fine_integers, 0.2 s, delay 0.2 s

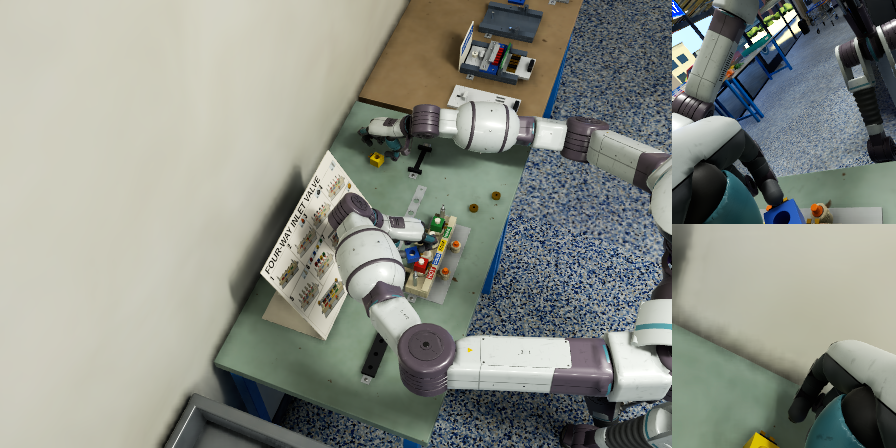R 920 -396 49, 17 -5 -98, 96 -20 17, 27, tips 24 25 134, 25 92 135, 9 54 93. L 671 -16 150, -14 -12 -98, 82 54 -19, 17, tips 25 -32 133, 26 -83 136, 8 -56 79. Base. Camera 334 975 1772, 28 -50 -82, -91 -40 -7
91952,-39572,4896,23210,18875,1482,2731,2409,2507,13370,2468,9156,13472,881,5402,9294,67058,-1649,15016,-14475,-26954,2707,1684,2524,-3203,13334,2591,-8286,13561,849,-5568,7896,0,0,0

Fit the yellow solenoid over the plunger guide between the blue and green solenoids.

91867,-39565,4792,23196,18862,1507,2744,2414,2501,13369,2468,9159,13466,882,5424,9217,65364,-7630,13887,-20496,-22153,2035,213,2516,-3649,13087,2670,-7633,13388,851,-5489,7957,-8,1,1
